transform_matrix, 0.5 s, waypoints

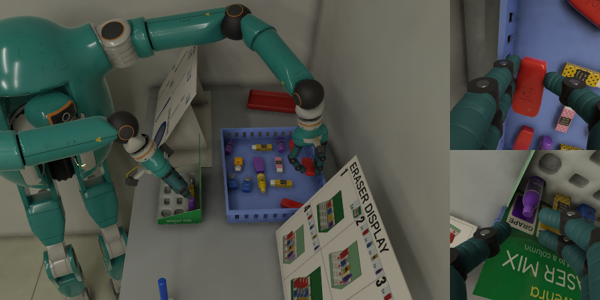R 403 265 106, 18 48 -86, -97 -6 -24, 25, tips 0 -21 145, 12 21 147, -12 20 147. L 450 621 88, 8 16 -98, -29 -94 -18, 22, tips 0 25 144, 12 -12 156, -12 -16 157. Base. Camera 1104 35 862, -68 34 -65, 43 90 2
right matrix: 0.168 -0.969 0.183 0.403 -0.875 -0.061 0.481 0.265 -0.455 -0.240 -0.857 0.106; gripper: 0.025; thumb: 0.000 -0.021 0.145; index: 0.012 0.021 0.147; middle: -0.012 0.020 0.147
left matrix: 0.953 -0.294 0.077 0.450 -0.303 -0.940 0.160 0.621 0.025 -0.176 -0.984 0.088; gripper: 0.022; thumb: 0.000 0.025 0.144; index: 0.012 -0.012 0.156; middle: -0.012 -0.016 0.157
base: 0.000 0.000 0.000

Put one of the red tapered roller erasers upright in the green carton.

right matrix: -0.304 -0.942 0.140 0.429 -0.782 0.331 0.527 0.245 -0.543 0.050 -0.838 0.135; gripper: 0.036; thumb: 0.000 -0.028 0.145; index: 0.012 0.026 0.147; middle: -0.012 0.026 0.147
left matrix: 0.952 0.243 0.187 0.464 0.238 -0.970 0.052 0.547 0.194 -0.005 -0.981 0.119; gripper: 0.007; thumb: 0.000 0.021 0.143; index: 0.012 -0.007 0.155; middle: -0.012 -0.014 0.156
